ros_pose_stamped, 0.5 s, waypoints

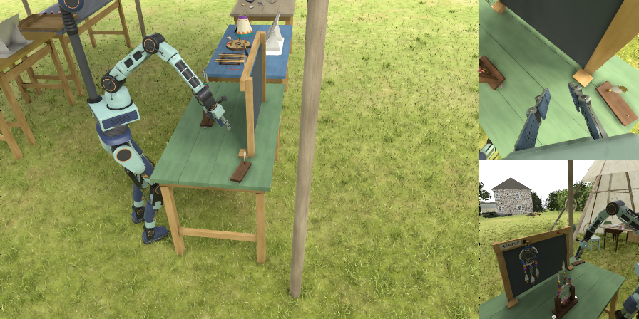R 486 -395 199, 42 13 -90, 28 -96 -1, 46. Base. Camera -334 -1994 1360, 39 68 -62, 85 -52 -5
pose: {position: {x: 0.4864, y: -0.3954, z: 0.1991}, orientation: {x: -0.964, y: -0.137, z: -0.225, w: 0.036}}
gripper: {position: 0.0460}
base: {forward: 0.0000, left: 0.0000, turn_left: 0.000}

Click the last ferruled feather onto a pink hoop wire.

pose: {position: {x: 0.4773, y: -0.5648, z: 0.1229}, orientation: {x: -0.974, y: -0.045, z: -0.220, w: 0.009}}
gripper: {position: 0.0466}
base: {forward: -0.0001, left: 0.0000, turn_left: 0.000}
